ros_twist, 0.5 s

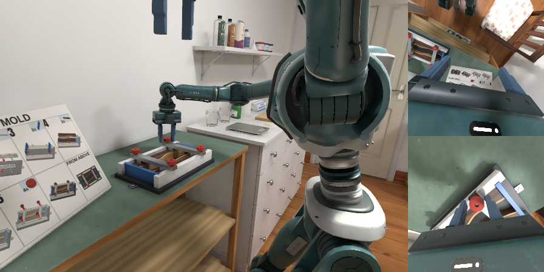R 582 -247 925, 1 1 -100, -72 -69 -1, 42. L 332 252 1308, 0 0 -100, 0 100 0, 110. Base. Camera 125 728 1262, 28 -92 -28, -95 -30 4

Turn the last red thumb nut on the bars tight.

right_twist: {linear: {x: -0.001, y: 0.000, z: -0.001}, angular: {x: -0.02, y: -0.01, z: 2.12}}
right_gripper: {position: 0.042}
left_twist: {linear: {x: 0.000, y: 0.000, z: 0.000}, angular: {x: 0.00, y: 0.00, z: 0.00}}
left_gripper: {position: 0.110}
cmd_vel: {linear: {x: 0.000, y: 0.000}, angular: {z: 0.000}}
